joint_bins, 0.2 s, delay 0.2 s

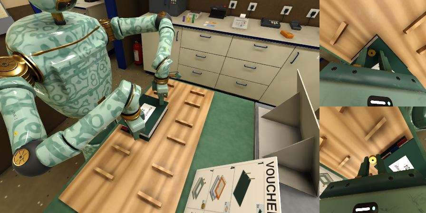R joints 77 33 -63 105 130 -141 -120, 475 -150 109, 0 0 -100, -87 50 0, 21. L joints 111 28 -111 103 122 -86 129, 473 107 80, 0 -1 -100, 53 -85 1, 33. Torso joints 300. Base. Camera 702 -407 609, -29 63 -72, 90 43 2

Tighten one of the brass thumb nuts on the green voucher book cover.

128 128 128 128 128 128 128 33 128 128 127 128 128 128 131 35 128 128 128 128
